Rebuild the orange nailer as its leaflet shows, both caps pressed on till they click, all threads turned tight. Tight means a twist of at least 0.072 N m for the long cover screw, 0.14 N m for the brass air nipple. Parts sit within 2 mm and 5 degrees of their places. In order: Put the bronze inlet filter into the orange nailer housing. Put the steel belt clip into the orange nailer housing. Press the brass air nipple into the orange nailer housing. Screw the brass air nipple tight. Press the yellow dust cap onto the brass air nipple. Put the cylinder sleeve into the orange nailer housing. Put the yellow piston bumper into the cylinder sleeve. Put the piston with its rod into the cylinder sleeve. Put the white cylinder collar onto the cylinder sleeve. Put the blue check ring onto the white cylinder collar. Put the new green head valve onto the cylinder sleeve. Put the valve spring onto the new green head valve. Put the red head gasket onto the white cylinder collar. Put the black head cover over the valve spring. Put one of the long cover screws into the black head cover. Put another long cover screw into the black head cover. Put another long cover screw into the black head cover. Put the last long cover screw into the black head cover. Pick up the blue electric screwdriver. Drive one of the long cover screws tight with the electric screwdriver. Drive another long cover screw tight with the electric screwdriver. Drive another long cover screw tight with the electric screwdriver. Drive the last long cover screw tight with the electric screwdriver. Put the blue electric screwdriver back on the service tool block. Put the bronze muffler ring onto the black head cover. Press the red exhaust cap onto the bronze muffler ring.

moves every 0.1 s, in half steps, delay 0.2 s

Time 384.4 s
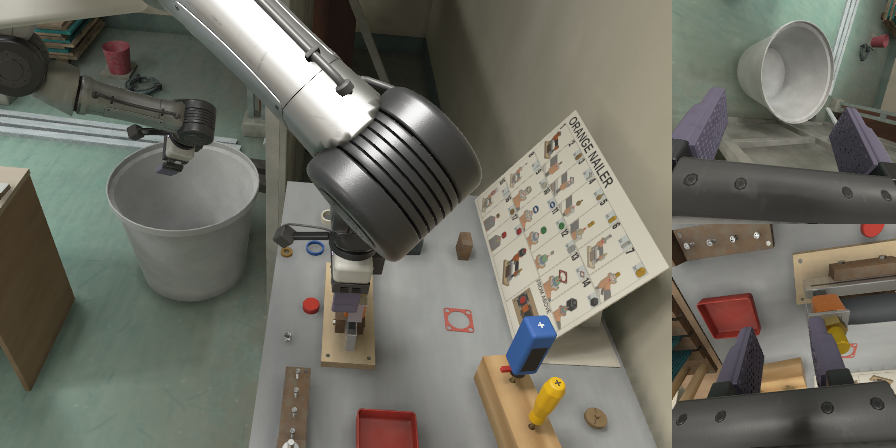C543 R515668389495600499495501600043e515563334 L418690513448572545498446584094e371621476

R473538402494472521500
R473540402494470521500e496502496
R473540402495470523500e500508504
R475538406494470521500
R476540416496474519500
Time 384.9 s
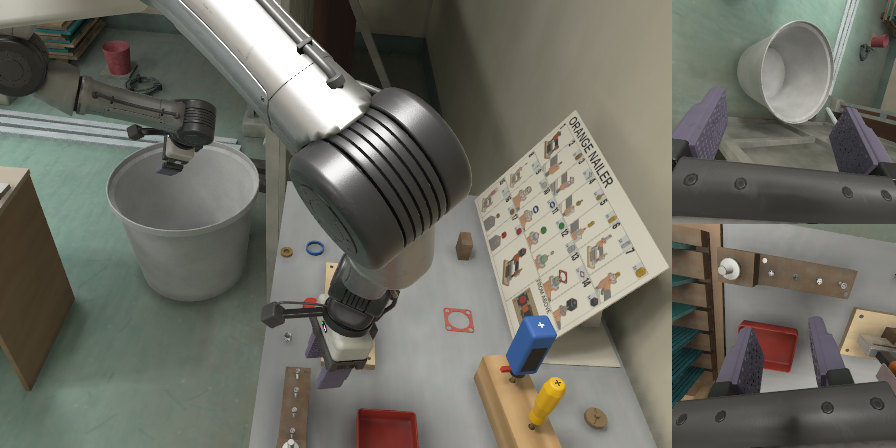C543 R507678362476596490467502595043e511561330 L418690513448572545498446584094e371621476

R478544444497484512500
R485540474
R491522491
hold
R502500500
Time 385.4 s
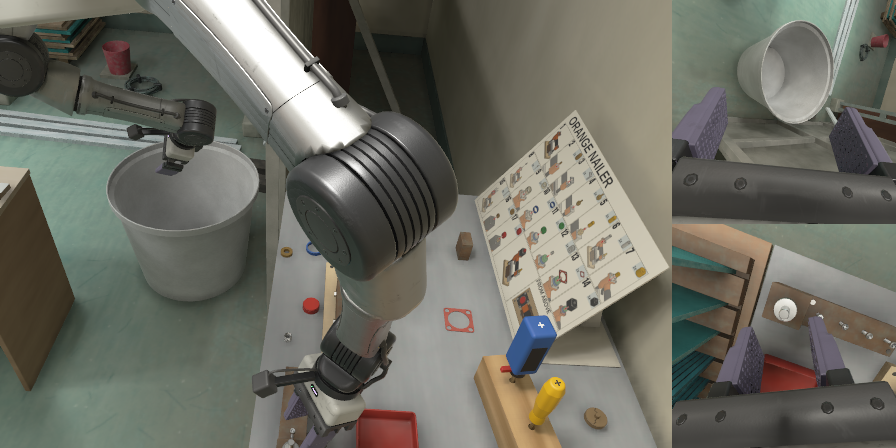C543 R502689346467593483453499588043e511567332 L418690513448572545498446584094e371621476

R502500502500498500500
R500500502
R498504500500500500480
R490518497
R483530496
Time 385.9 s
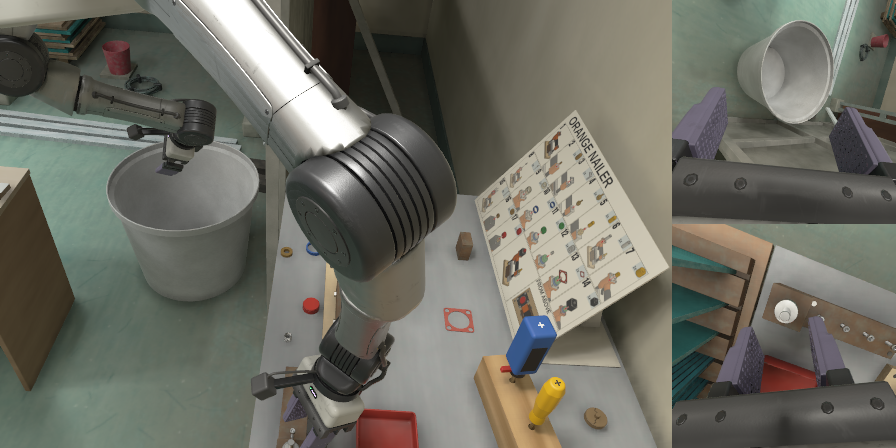C543 R502689346467593483453500588043e511568332 L418690513448572545498446584094e371621476

R481534494
R487530495
R494516497
hold
hold
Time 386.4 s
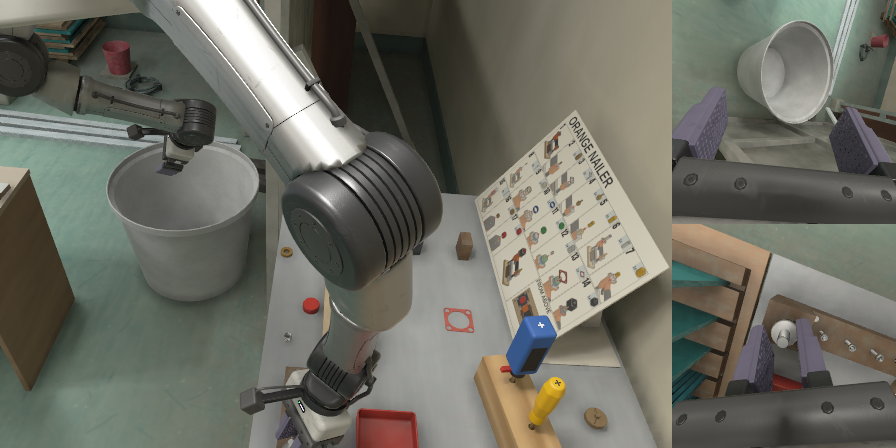C543 R498697345467593483453500588023e510574335 L418690513448572545498446584094e371621476

R500500500500500500477
hold
hold
hold
hold
hold
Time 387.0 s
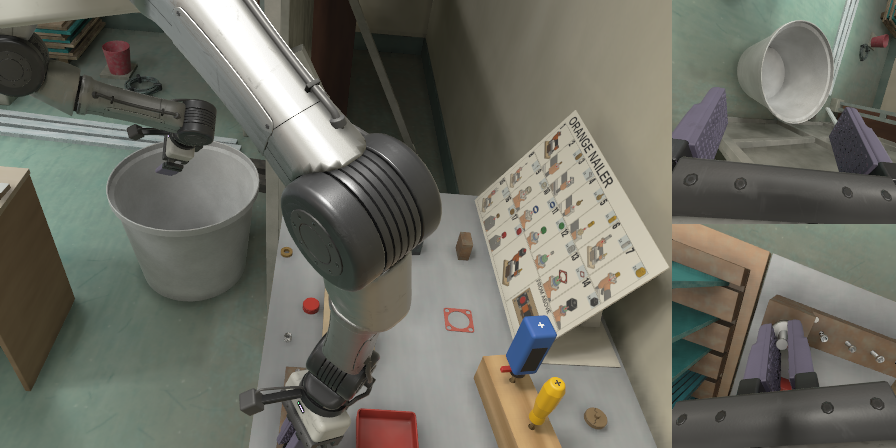C543 R498697345467593483453500588009e510574336 L418690513448572545498446584094e371621476

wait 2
R500474498
R500448498
R502436498
R500438500e499446470
R500436500
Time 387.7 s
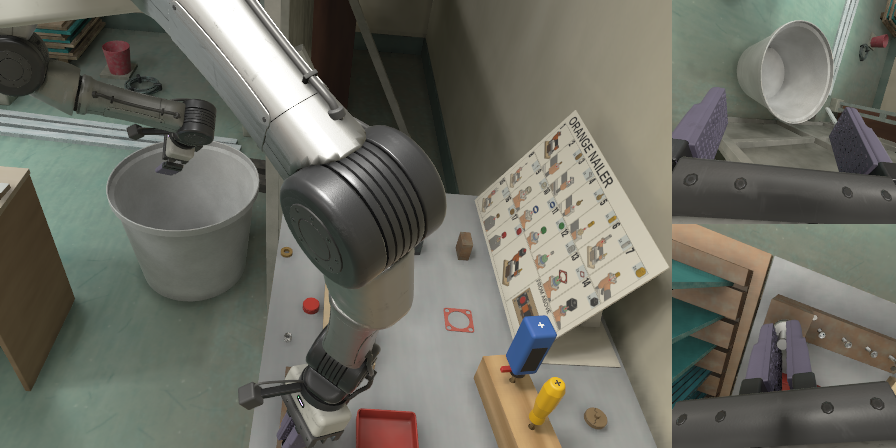C543 R498691345467593483453500588009e510569332 L418690513448572545498446584094e371621476

R502436502
R505438511
R509440527500498500500
R518442552500496500500
R527446575500494500500
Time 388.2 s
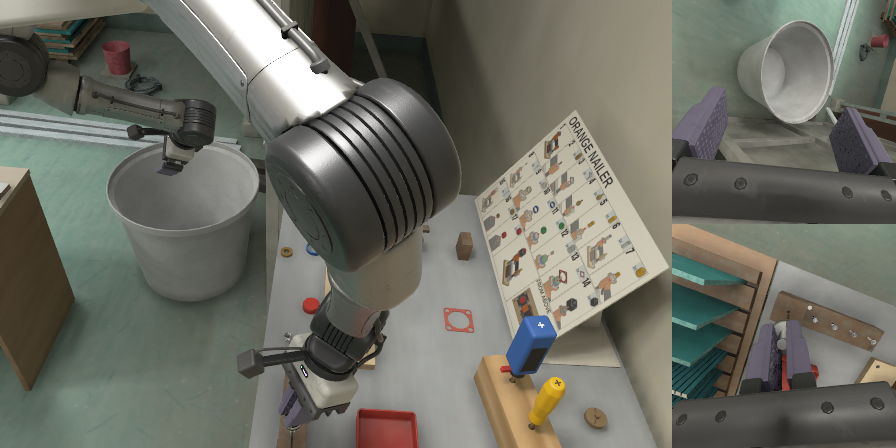C543 R499674346467593483453500588008e507555323 L418690512448572545498446584094e371621476

R532448585500492502500
R532448587500494502500
R530446585500494500500
R530446587500492500500
R532448587500494500500e536502536
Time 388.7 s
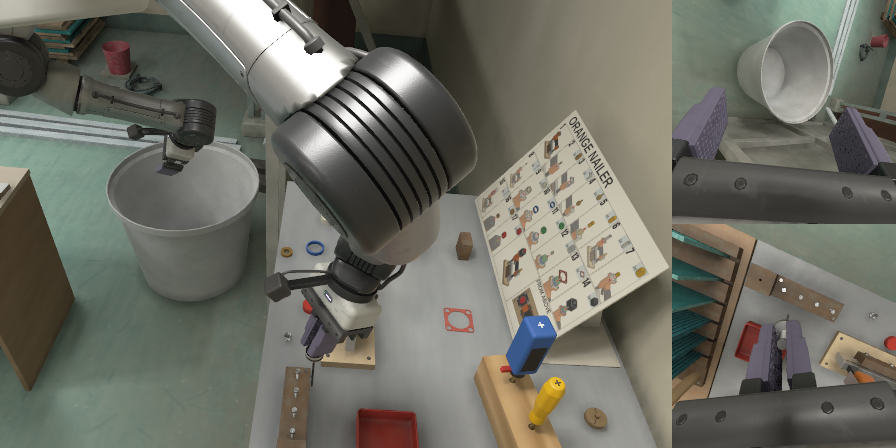C543 R505659365468593481448500586008e509551324 L418690513448572545498446584094e371621476

R532448587500494500500
R528446585500494500500
R524448586500494502500
R522448588500492502500
R522448588500492500500
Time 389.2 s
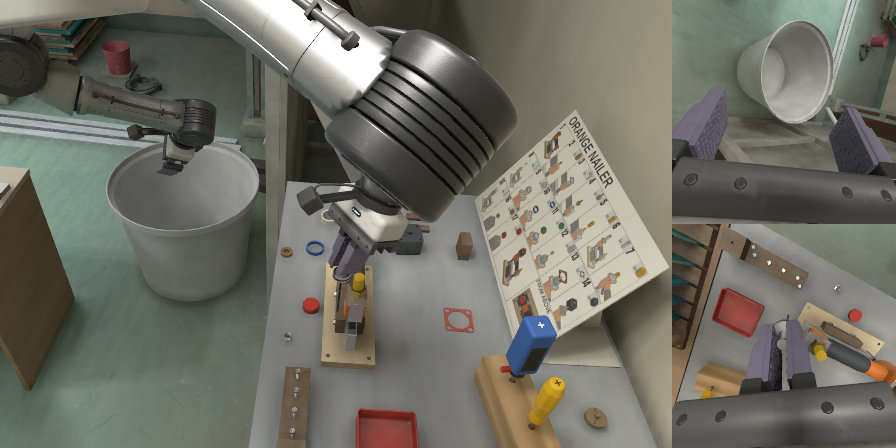C543 R514644388470593479443500582008e518552333 L418690513448572545498446584094e371621476

R518446589500494500500
R514448589500494500500e542494566
R514448591500494500500
R514448591500494500500
R512448589500494500500
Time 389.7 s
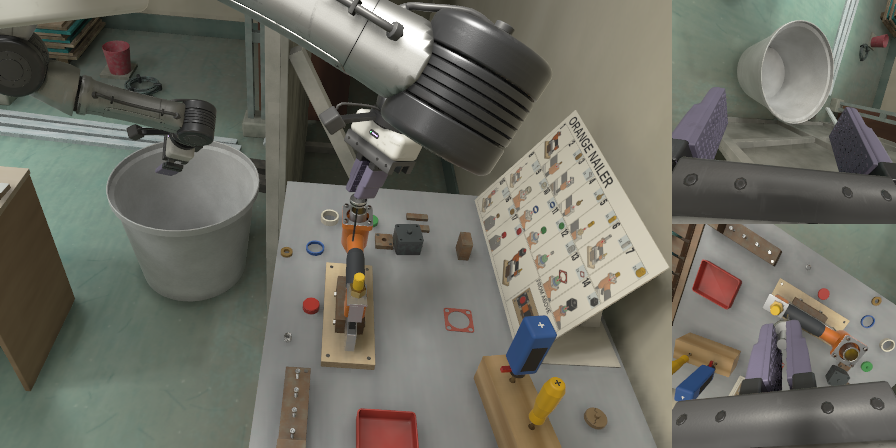C543 R519629413471593477438500578008e529552349 L418690513448572545498446584094e371621476

R512448589500494500500
R512448589500492500500
R512450585500492500500
R510460569e517482564
R508470551502498500500e511484547
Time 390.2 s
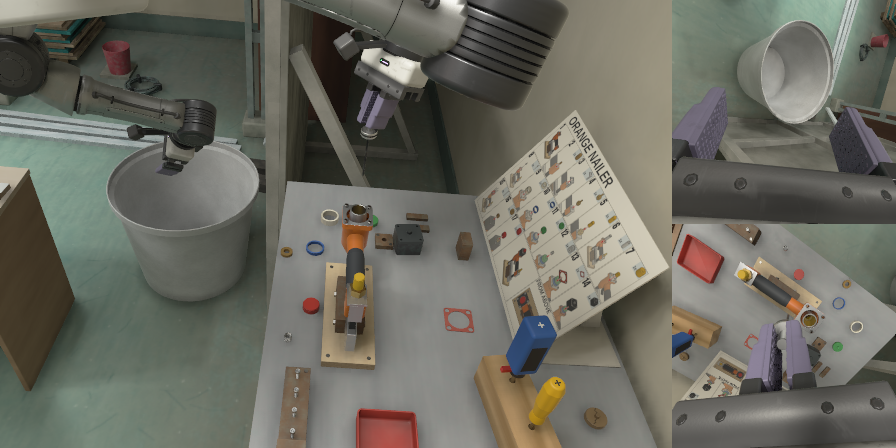C543 R522615437472593475433500574008e538550370 L418690513448572545498446584094e371621476

R503484526
R501494508500498500500
hold
hold
R500502500
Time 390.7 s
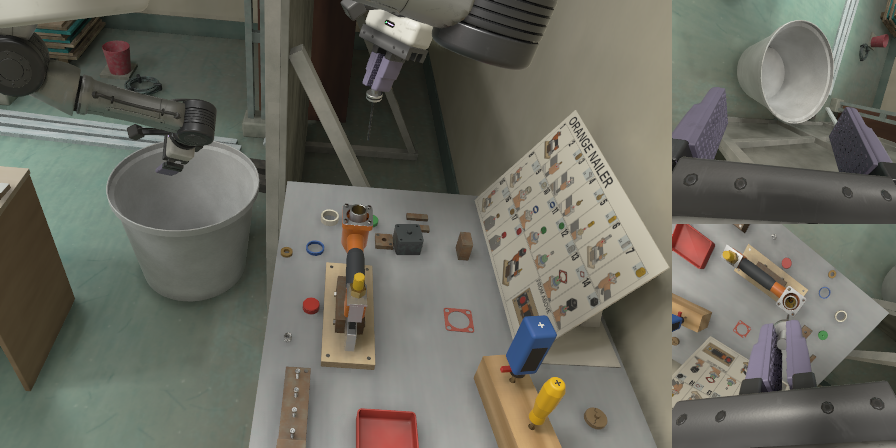C543 R524608449473593475431500572008e541547381 L418690513448572545498446584094e371621476

R500508500e500506500 L500506500e500508500
R500520500e500518500 L500518500e500520500
R500532500e500532498 L500532500e500532500
R498542500e500540500 L500542500e502540500
R500550500e500546500 L500552500e504544502
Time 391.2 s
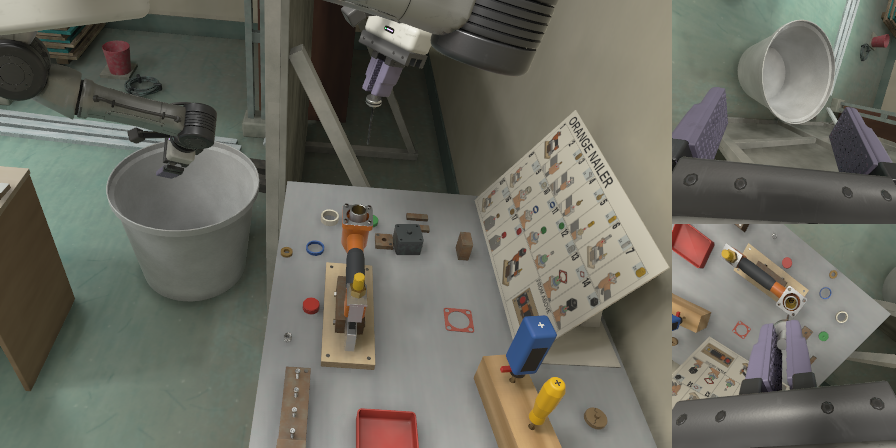C543 R524611449473593474431500572008e541549381 L418693513448572545498446584094e371623476

R500550500e500546500 L500550500e502544502
R500546500e500544500 L500546500e502542502
R500540500e500540498 L500540500e500540500
R500538500e500540498 L500538500e500540500
R500538500e500540498 L500538500e500540500
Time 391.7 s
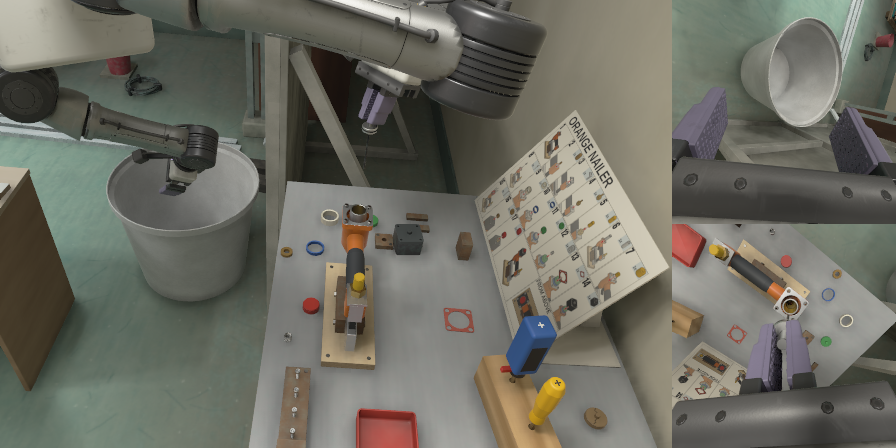C543 R524624449473593474431500572008e541561381 L418706513448572545498446584094e372634476

R500540500e500540500 L500540500e500540500
R500538500e500538500 L500540500e500540500
R500540500e500540500 L500540500e500540500
R500540500e500540500 L500540500e500540500
R500540500e500540500 L500540500e500540500
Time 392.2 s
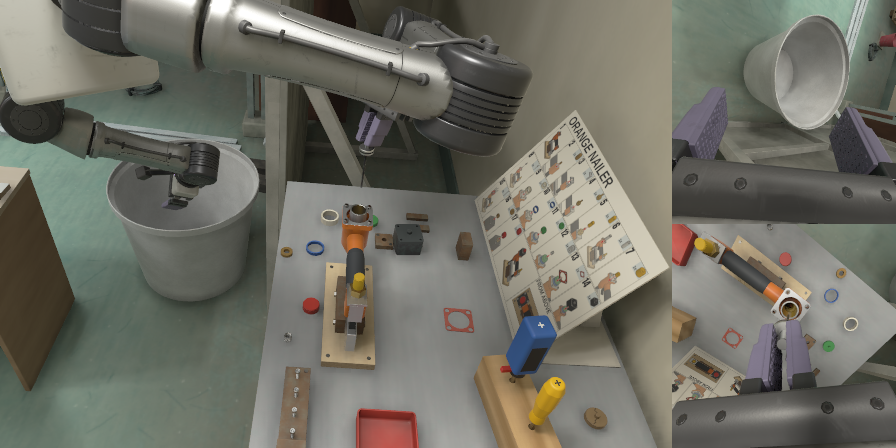C543 R524635449473593474431500572008e541572381 L418717513448572545498446584094e372645476

R500536500e500538500 L500538500e500540498
R500532500e500536498 L500532500e496540498
R500522500e502528498 L500522500e494534499
R500510500 L500510500e496518498
hold
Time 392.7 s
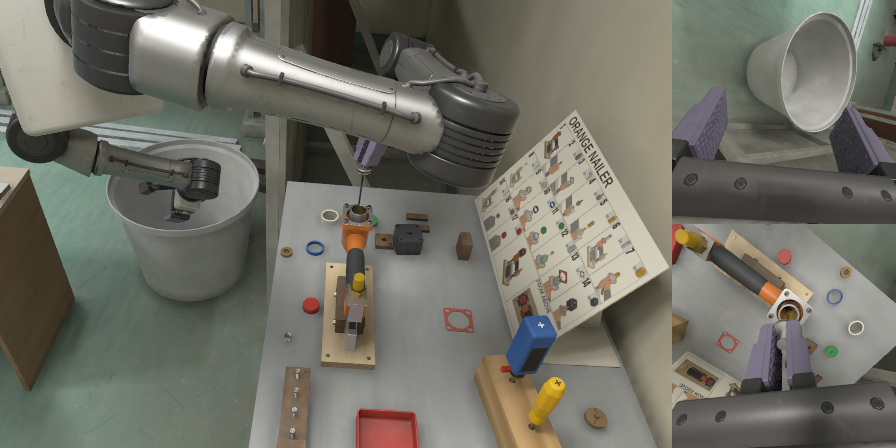C543 R524645449473593475431500572008e541583381 L418727513448572545498446584094e371656476

hold
hold
R500502500
hold
hold
R502502502500502500500
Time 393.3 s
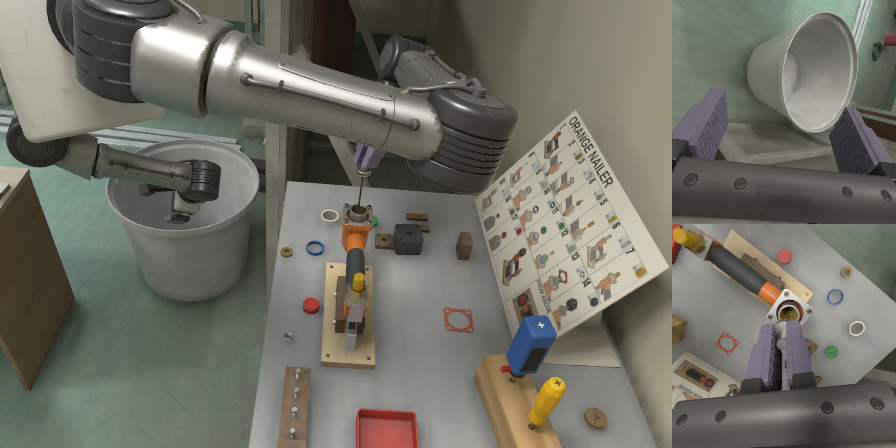C543 R524645449473593474431500572008e541584381 L418728513448572545498446584094e371658476

hold
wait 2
R498502500
R498504500
R498508500
R500510500
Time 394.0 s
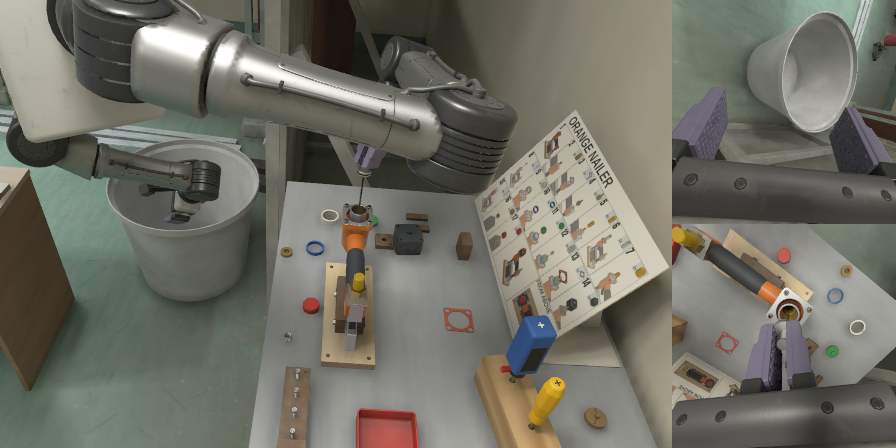C543 R524646449473593475431500573008e541585381 L418728513448572545498446584094e371658476

R500512500
R500512500
R500510500
R500510500
R500512500
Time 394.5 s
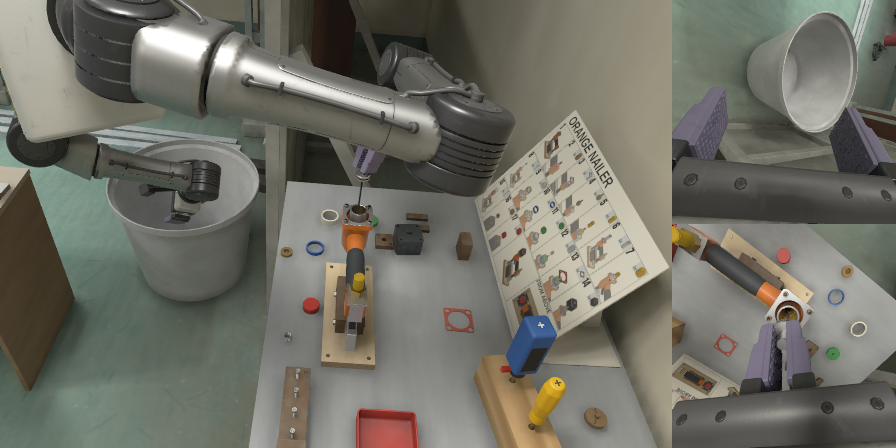C543 R524648449473593475431500573008e541586381 L418728513448572545498446584094e371658476

R500512500
R500512500
R500512500
R500512500
R500510500
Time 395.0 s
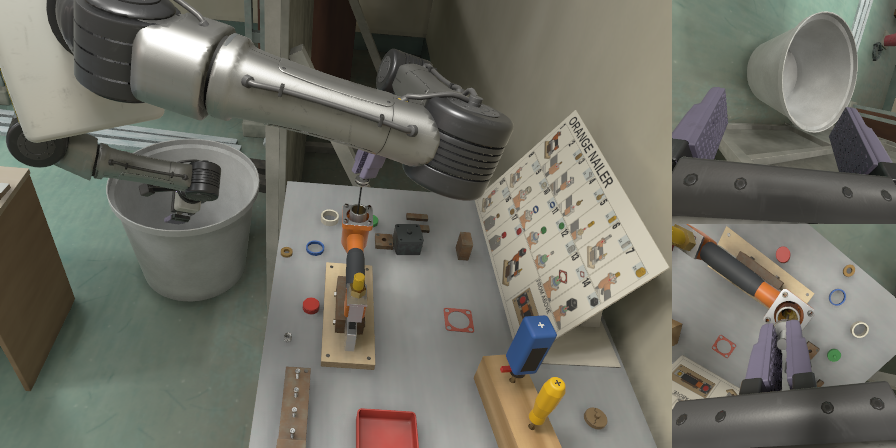C543 R524651449473593475431500573008e540588382 L418728513448572545498446584094e371658476

R500510500
R500512500
R500512500
R500512500
R500510500
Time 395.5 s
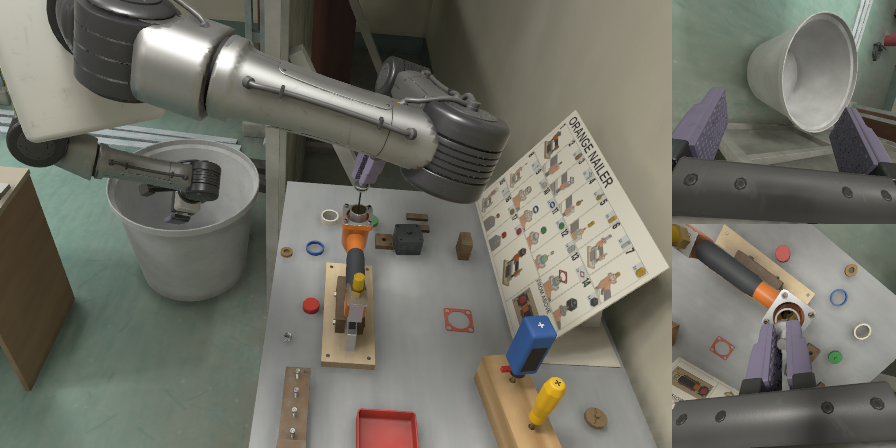C543 R524655449473593475431500573008e540589382 L418728513448572545498446584094e371658476

R500510500
R502512500
R502512500
R500510500
R500510500
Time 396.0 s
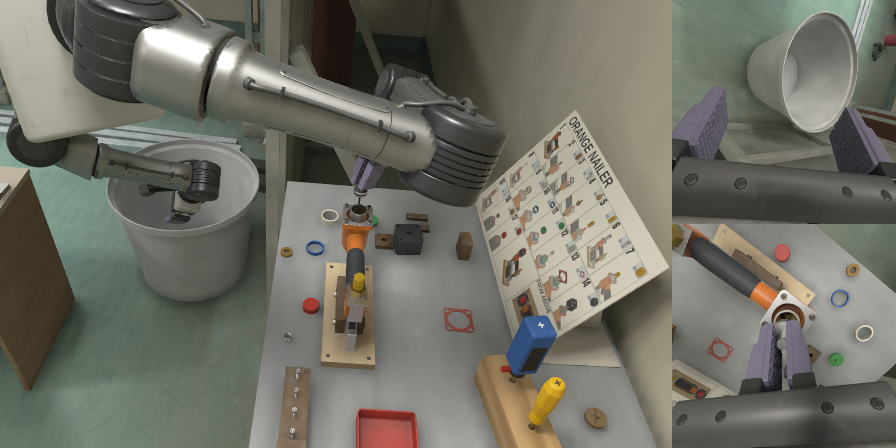C543 R524658449473593475431500573008e540591383 L418728513448572545498446584094e371658476

R500512500
R500512500
R500512500
R500510500
R500510500
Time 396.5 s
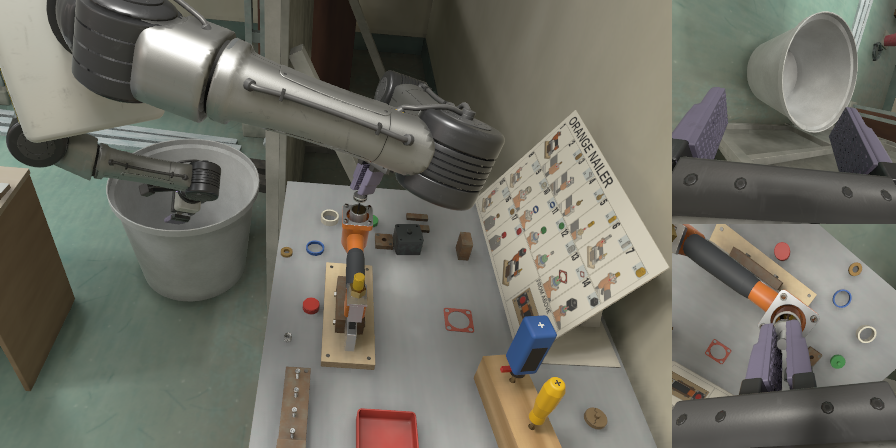C543 R524661449473593475431500573008e539593383 L418728513448572545498446584094e371658476

R500512502
R500512502
R500510500
R500510500
R500512500
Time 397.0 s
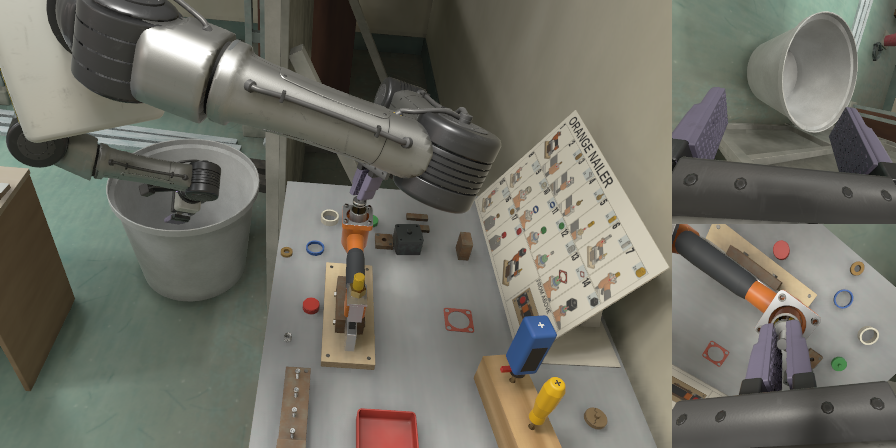C543 R524664449473593475431500573008e539594384 L418728513448572545498446584094e371658476

R500512500
R500512500
R500510500
R500510500
R500508500
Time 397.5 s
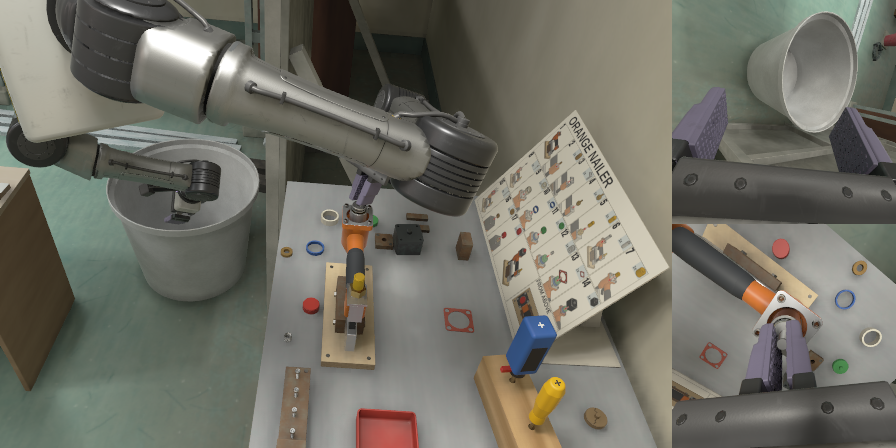C543 R524667449473593475431500573008e539596384 L418728513448572545498446584094e371658476

R500506500
R500502500
hold
hold
R500500500500500500512
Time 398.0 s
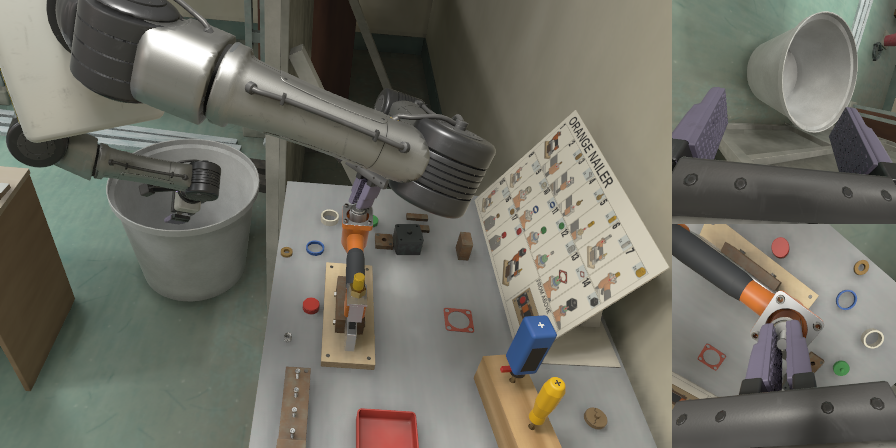C543 R524669449473593475431500573008e538597384 L418728513448572545498446584094e371658476

hold
hold
hold
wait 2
R499494506500500500540
R495482523502500498540e506486517
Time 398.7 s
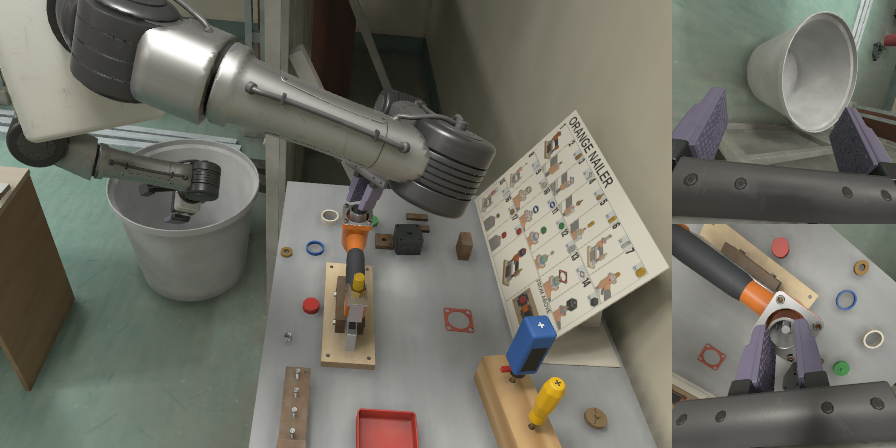C543 R524669449473593475431500573020e538597384 L418728513448572545498446584094e371658476

R490478550505500493540
R483488578509500491537
R476506593511500489500
R477524595511500489500
R480542587513500488500
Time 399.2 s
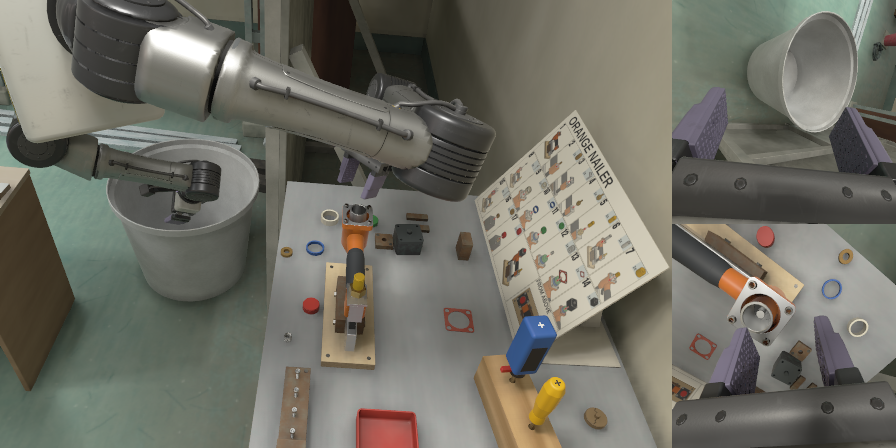C543 R522666459477595478431500573056e539596392 L418728512448572545498446584094e371658476

R484564574513502486500
R487580560511502487500e474540555
R490588551511500489500e471542550
R491592547513500488500e467548544
R491592543511500489500
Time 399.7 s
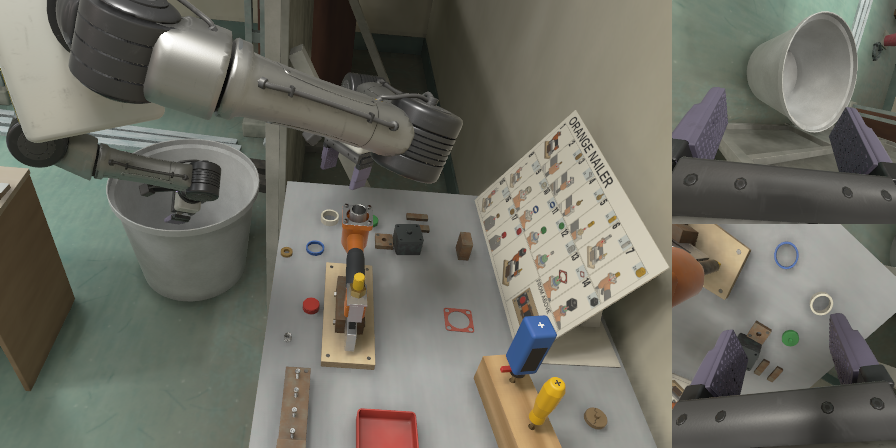C543 R517679481487598488432500573075e534605411 L418728513448572545498446584094e371658476

R491592541511500489500
R493592541511500489500
R496584533509500489500
R498568518505500493500
R498546504
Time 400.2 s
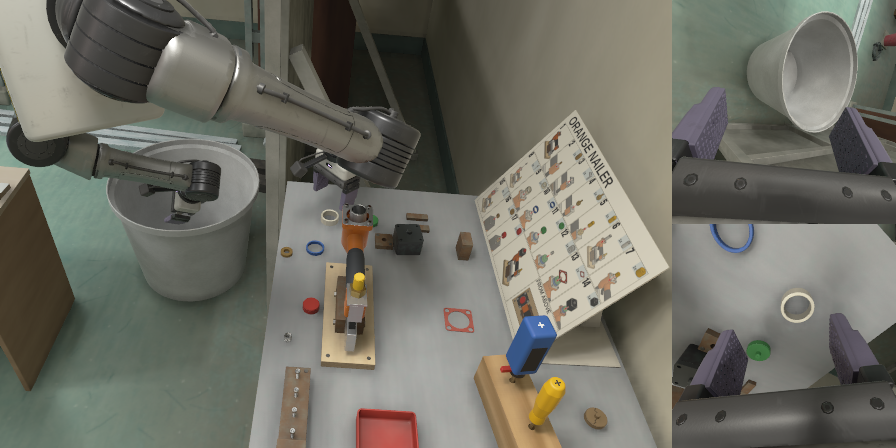C543 R514704494497600498432500573075e523619423 L418728513448572545498446584094e371658476

R502520498
hold
R502500500
hold
R500506502500500500480
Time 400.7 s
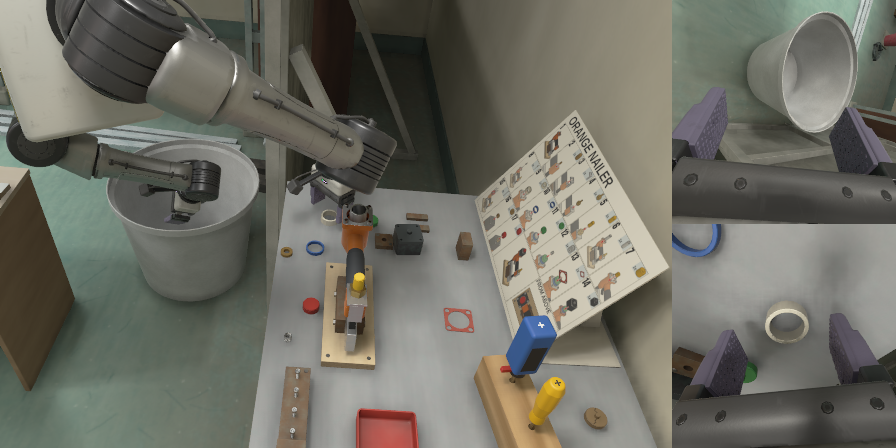C543 R514714496500600500432500573075e517625427 L418728513448572545498446584094e371658476

R502518504e491504513
R503526506
R501526506
R498522502
hold
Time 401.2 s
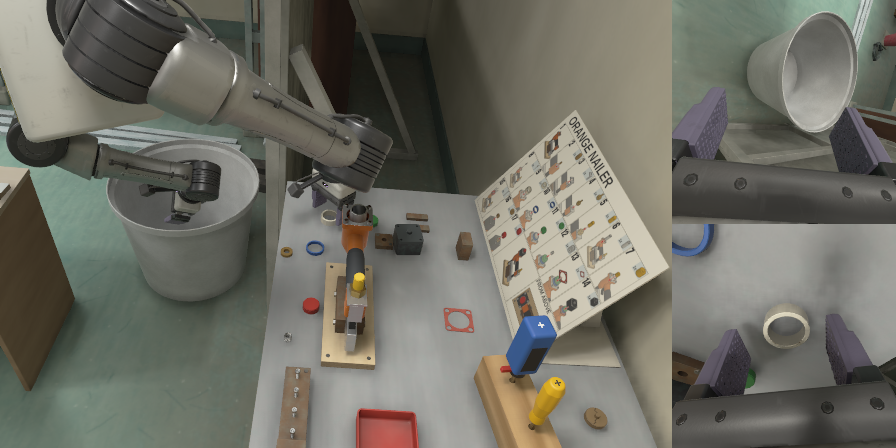C543 R514718497500600500432500573065e515626429 L418728513448572545498446584094e371658476

R500502500
R502500500500500500460
R500500500500500500460
R500500500500500500460
hold
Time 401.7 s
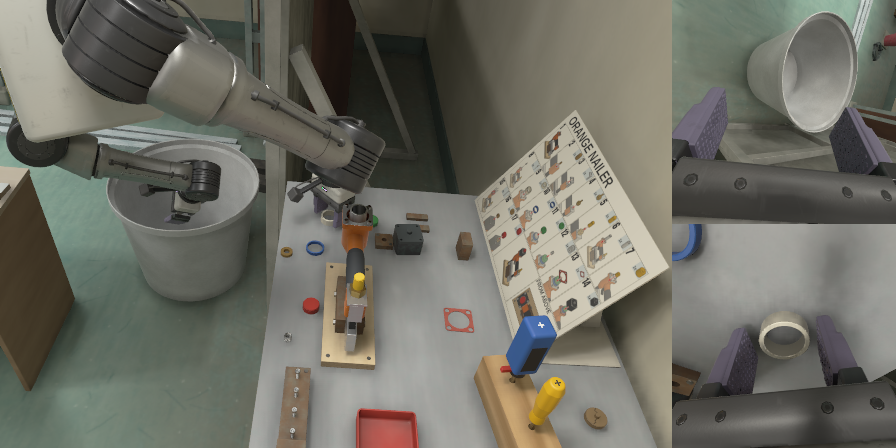C543 R514720497500600500432500573055e513627430 L418728513448572545498446584094e371658476

hold
R500500500500500500460
R500500500500500500490
R500500500500500500490
R500500500500500500490
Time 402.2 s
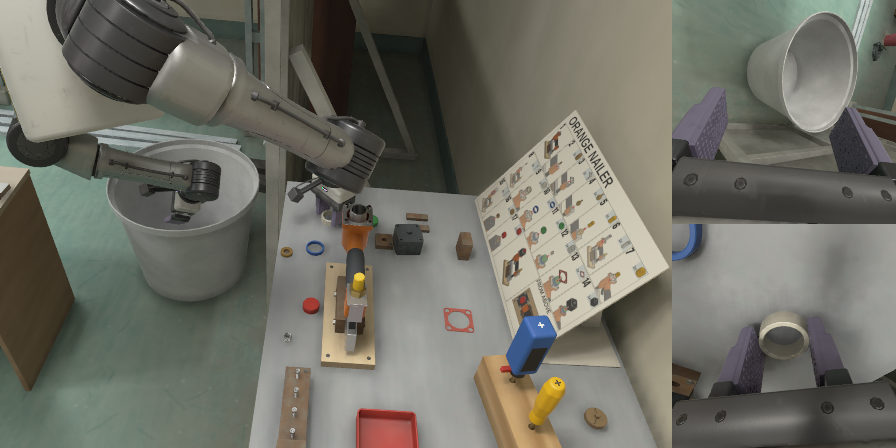C543 R514720497500600500432500573041e513627430 L418728513448572545498446584094e371658476

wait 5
R501474492
R504446481
R512426462
R514418448e561452435
R514416442e559444431
R511414440e551444432
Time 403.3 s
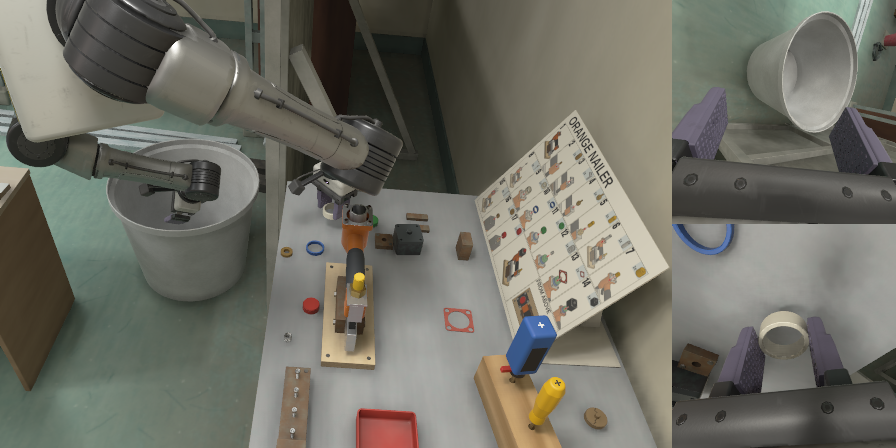C543 R515710493500600500432500573041e521622423 L418728513448572545498446584094e371658476

R511414440e544446431
R513414440e538446431
R513414440e532444432
R511414440
R511414438
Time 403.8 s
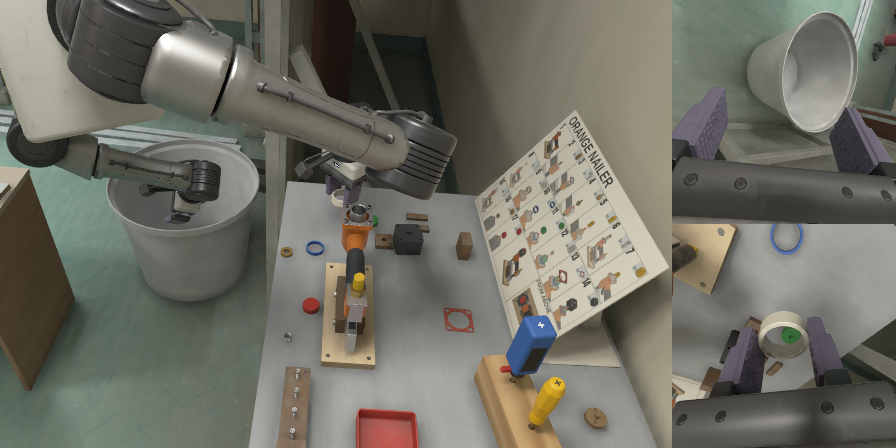C543 R518687477500600500432500573041e534608404 L418728513448572545497446584094e371658476

R513420436
R517442424
R519468415
R512500432
R508522461e494498468
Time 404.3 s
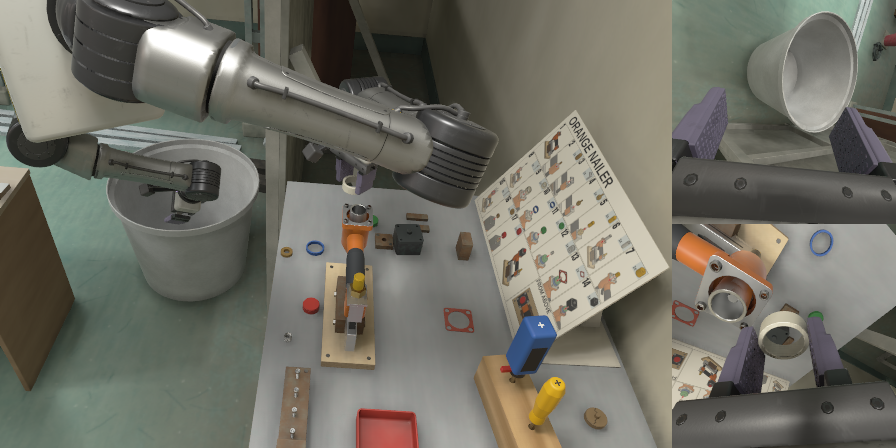C543 R522666460500600500432500573041e539594384 L418728513448572545497446584094e371658476

R504522483
R502508496500498500500
hold
hold
hold
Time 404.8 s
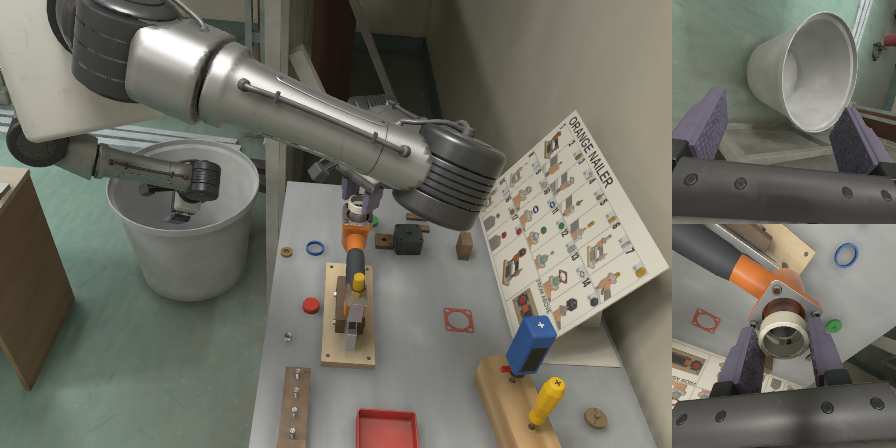C543 R524668449500600500431500573041e538593374 L418728513448572545498446584094e371658476

R500502500
R500504500
R500508500
R500508500
R500510500
R500510500
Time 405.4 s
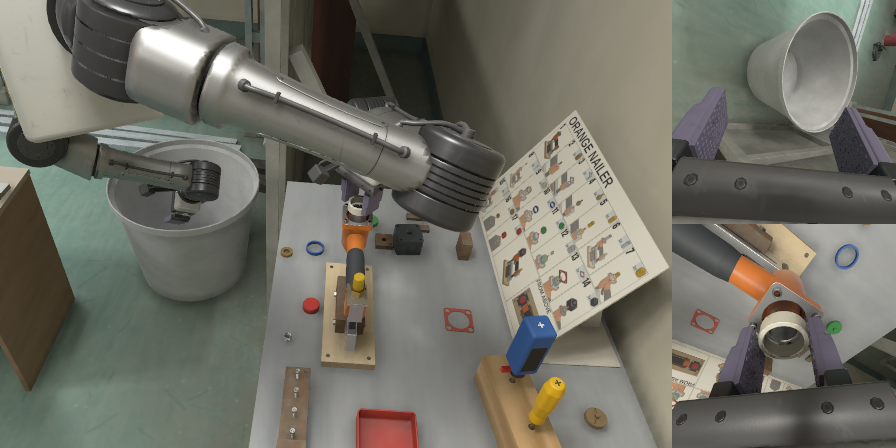C543 R524669449500600500431500573041e538593374 L418728513448572545498446584094e371658476

R500510500
R500510500
R500510500
R500510502
R500510502
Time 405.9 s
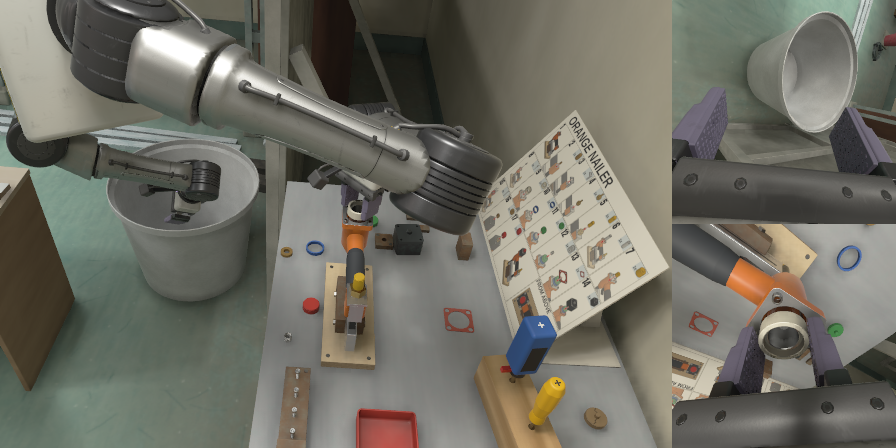C543 R524672449500600500431500573041e537595375 L418728513448572545498446584094e371658476

R500508500
R500506498
hold
hold
hold
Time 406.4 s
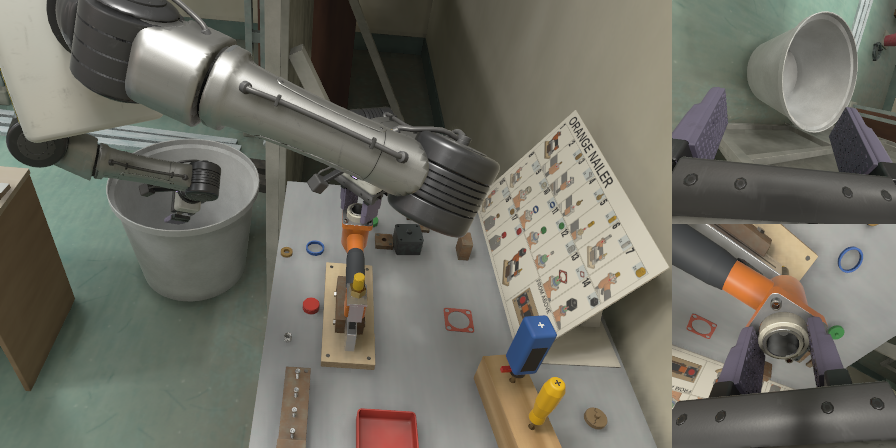C543 R524674449500600500431500573041e537596375 L418728513448572545498446584094e371658476

R500500500500500500511
hold
hold
hold
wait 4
R498486502500502500521
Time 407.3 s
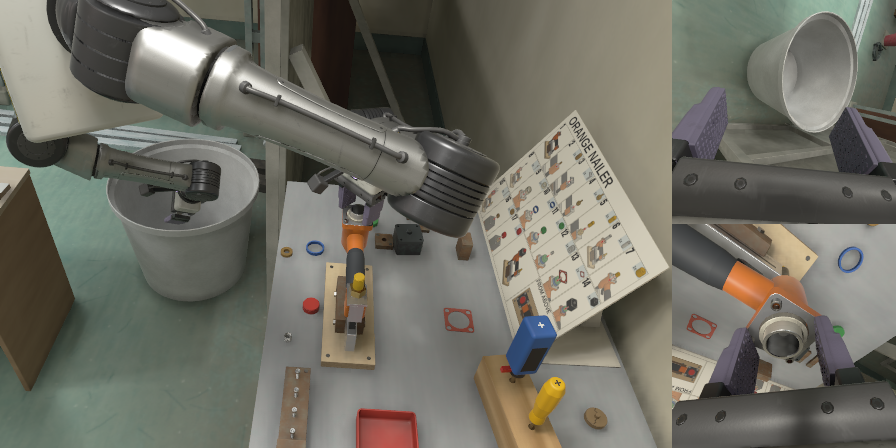C543 R524674449500600500431500573052e537596375 L418728513448572545498446584094e371658476

R493462507500506498500
R472458521502510498500
R444478543504516498500
R422500557504520496500e502526568
R415508564504520496500
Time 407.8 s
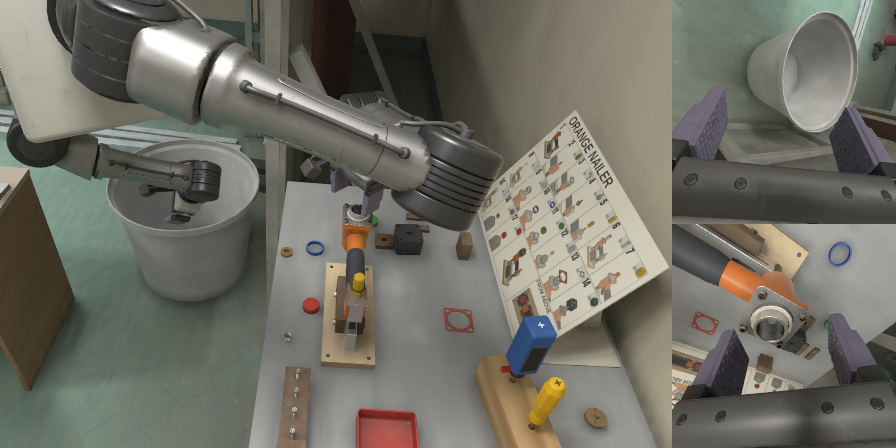C543 R520667452501600501436500576073e538595376 L419728512448572545497446584094e371658476

R426524559504522496500
R441550551504526496500
R462574539503526494500
R486592522503524494500e471558529
R507600509503522494500e473552513
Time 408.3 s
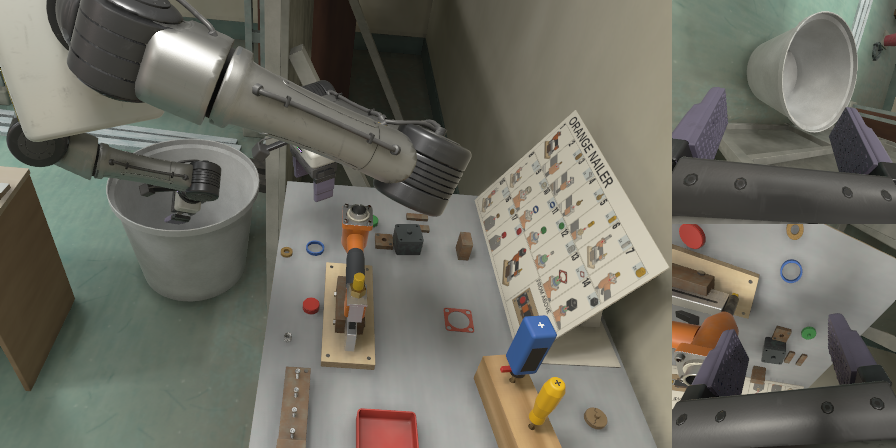C543 R501675468506600503454500589073e535606395 L418728513448572545498446584094e371658476

R516602502504520496500e470552505
R516602502504520496500e468552504
R516600502502518496500e465550508
R516588500502514496500e469542510
R512568501
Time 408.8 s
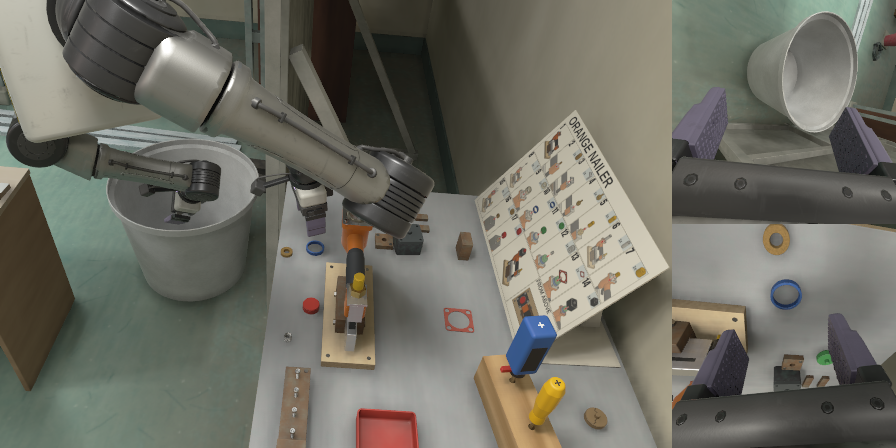C543 R503703470512599503473500596073e527621400 L418728513448572545498446584094e371658476

R508544499
R504518500
hold
hold
hold
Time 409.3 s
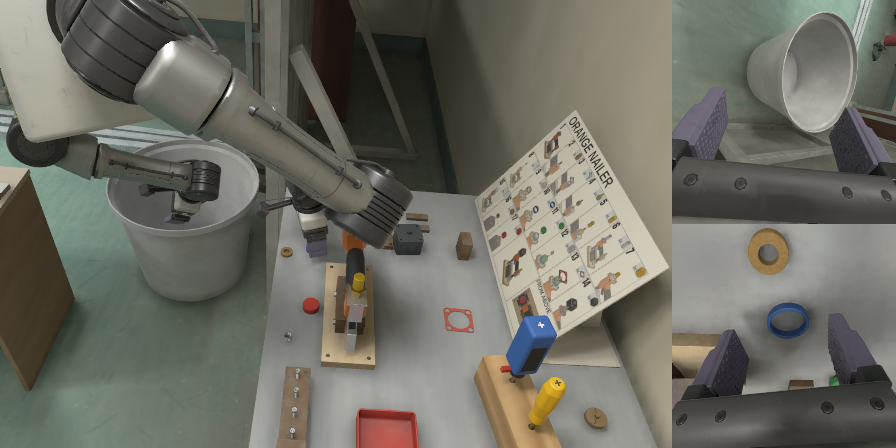C543 R505715471513599503477500597073e521629402 L418728513448572545498446584094e371658476

R502512504500500500480
R505526507
R503532508
R502530504
R502518502
hold
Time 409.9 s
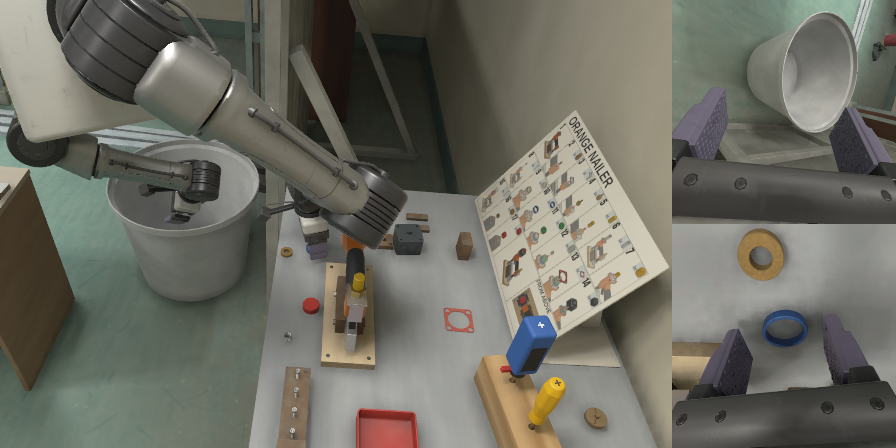C543 R505720472513599503477500597061e519631404 L418728513448572545498446584094e371658476

hold
R502500500500500500460
R500500500500500500460
R500500500500500500460
hold
hold
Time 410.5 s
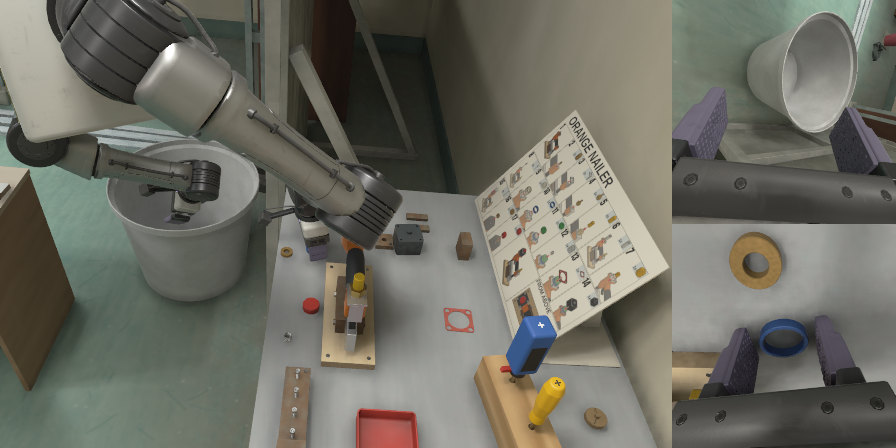C543 R506722472513599503477500597053e518632404 L418728513448572545498446584094e371658476

R500500500500500500460
R500500500500500500490
R500500500500500500490
R500500500500500500490
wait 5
R500474500e514486496
R500448498e525474491
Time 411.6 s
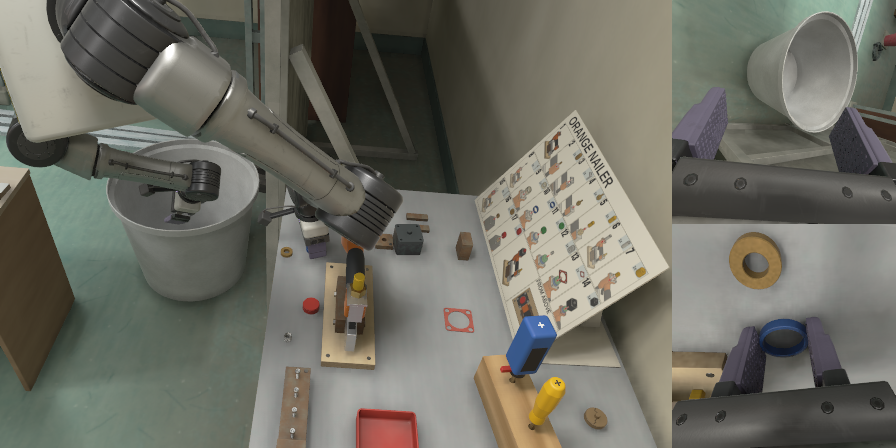C543 R506722472513599503477500597039e518632405 L418728513448572545498446584094e371658476

R504432496500496500500e528466485
R501426494500492500500e530462482
R501414490500484500500e536454478
R500402484498478500500e539446473
R502398482498476500500e539440473
